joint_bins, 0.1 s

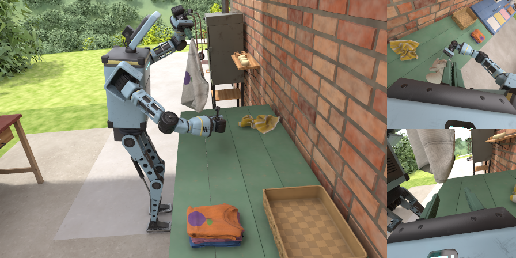R joints 54 34 -58 61 -38 81 -102, 468 -138 958, -22 97 -12, 98 22 0, 60. L joints 112 25 -46 99 98 -92 -148, 393 32 1431, 32 -64 -70, -81 -57 15, 3. Torso joints 515. Base. Camera 381 -1815 1717, -1 89 -45, 100 -3 -9

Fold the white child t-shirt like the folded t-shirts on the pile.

125 130 128 135 128 124 129 140 128 128 128 128 128 128 128 11 128 128 128 128
